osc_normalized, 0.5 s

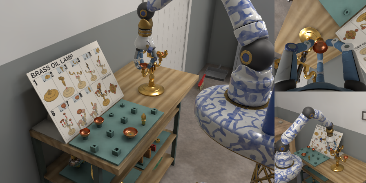R 545 -31 179, 4 -4 -100, 94 34 3, 35, tips 0 -25 146, 22 12 146, -23 13 146. Base. Camera -131 945 712, 51 -70 -49, -80 -59 1

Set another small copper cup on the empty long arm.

[0.001, 0.001, -0.036, 0.000, 0.000, 0.000, 0.72, 0.000, 0.000, 0.000, 0.000, 0.000, 0.000, 0.000, 0.000, 0.000, 0.000, 0.000, 0.000]
